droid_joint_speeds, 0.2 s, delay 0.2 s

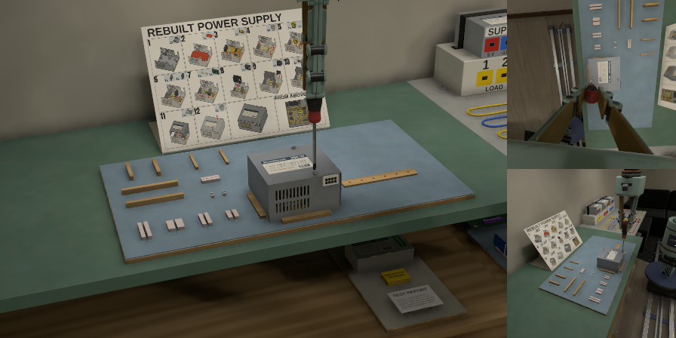R joints 6 37 76 1 67 -15, 902 -95 290, 1 1 -100, 15 -99 -1, 30. Torso joints 67. Base. Camera 914 1263 816, 7 -89 -46, -100 -6 -3

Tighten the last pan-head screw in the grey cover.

[-0.01, 0.00, 0.00, 0.00, 0.01, -1.53, 0.88, 0.000, 0.000, 0.000, 0.00]
